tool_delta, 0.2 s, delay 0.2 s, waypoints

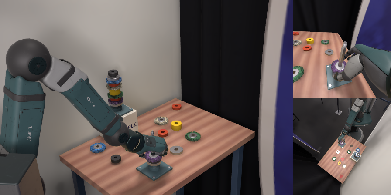R -20 782 1106, -5 86 50, 100 0 9, 35, tips 16 13 124, 15 81 126, 6 45 62. Base. Camera 847, -3 46 89, 100 6 0

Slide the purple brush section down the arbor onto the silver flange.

R495500508500500500485t500507499i501492499m500500500
